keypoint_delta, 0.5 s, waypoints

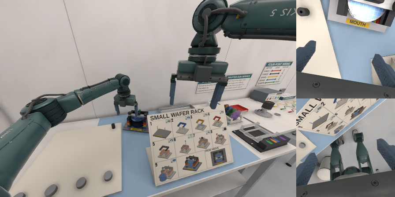R 136 144 271, 0 100 0, 98 0 -21, 110. L -127 342 501, 1 100 7, 98 0 -17, 105. Base. Camera 521, 0 44 90, 100 0 0

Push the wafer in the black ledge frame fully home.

R500500500 L500499500501499500501500500
